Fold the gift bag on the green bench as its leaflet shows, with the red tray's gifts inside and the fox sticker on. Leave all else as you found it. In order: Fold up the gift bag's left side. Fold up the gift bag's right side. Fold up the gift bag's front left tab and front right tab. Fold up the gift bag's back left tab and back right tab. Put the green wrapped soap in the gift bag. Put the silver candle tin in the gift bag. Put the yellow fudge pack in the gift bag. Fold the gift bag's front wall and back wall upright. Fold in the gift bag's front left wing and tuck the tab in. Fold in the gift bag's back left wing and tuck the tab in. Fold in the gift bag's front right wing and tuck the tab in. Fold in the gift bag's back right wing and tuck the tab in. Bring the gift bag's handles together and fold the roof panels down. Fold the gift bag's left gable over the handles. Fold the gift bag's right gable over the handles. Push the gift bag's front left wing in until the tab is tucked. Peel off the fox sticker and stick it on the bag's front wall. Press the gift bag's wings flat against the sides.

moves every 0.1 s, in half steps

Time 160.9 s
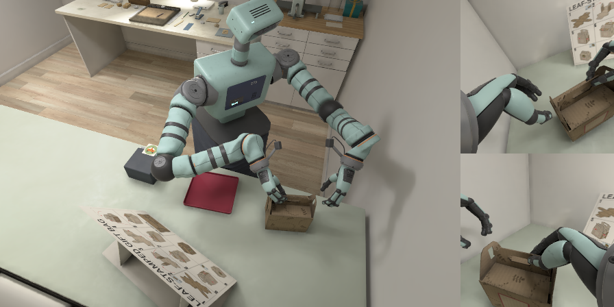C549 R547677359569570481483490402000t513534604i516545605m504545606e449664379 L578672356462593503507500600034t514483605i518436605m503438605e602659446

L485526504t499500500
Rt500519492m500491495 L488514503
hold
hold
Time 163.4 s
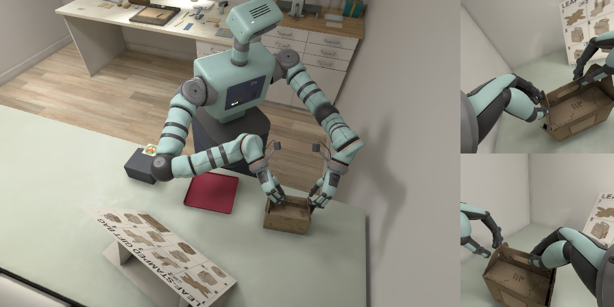C549 R547677358569569481483490402000t512534604i516545605m503545605e449664379 L570676357463593503508500600017t513475604i518445605m503446605e600664446

Rt500519492m501491495
hold
Li501498500
hold
Rt500510497i501493498m500495498 Li501499500
Rt500501500i500500501m499500500
Rt500499500i500501500m500501500 Li500500501
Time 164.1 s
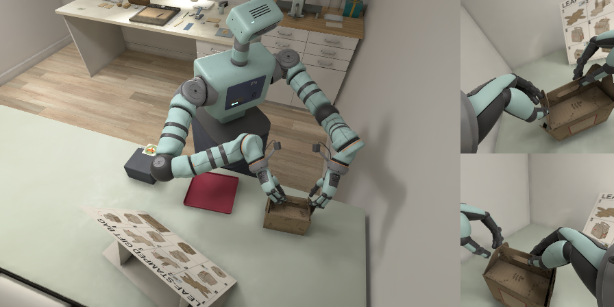C549 R547677358569569481483490402001t512533605i516546606m504545605e449664379 L570676357463593503508500600017t513475604i518444605m503446605e600664446

Rt500499500i499502500m500502500
R501498503t500498499i499502499m500502499 Li500501500
Rt500498499i499503499m500503499
Rt500493499i501506499m500506500
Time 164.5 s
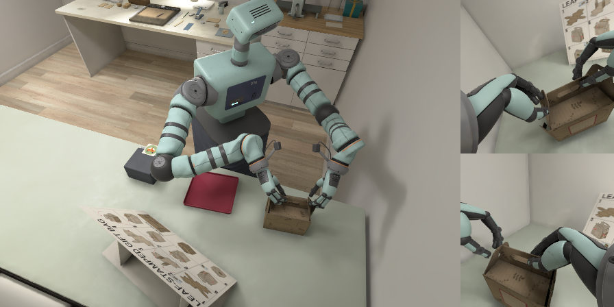C549 R547677358569569481483490402006t512531604i515549605m504548604e449664379 L570676357463593503508500600017t513475604i518445606m503446605e600664446

Rt500495500i502504500 Li500501499
Li500502500
Rt501499500
R498488505500502500500m499500500
